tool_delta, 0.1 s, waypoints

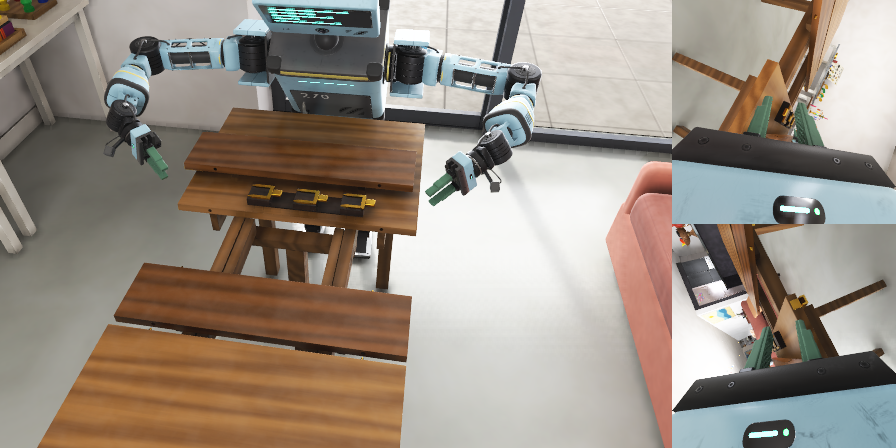R -474 899 1174, 62 41 -66, -27 91 31, 33. L 247 896 1060, -79 40 -46, -33 -92 -22, 33. Base. Camera 1691, 0 68 73, 100 0 0

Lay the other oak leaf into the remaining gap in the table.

R448524451511489495500 L442478454495494502500 B500500500
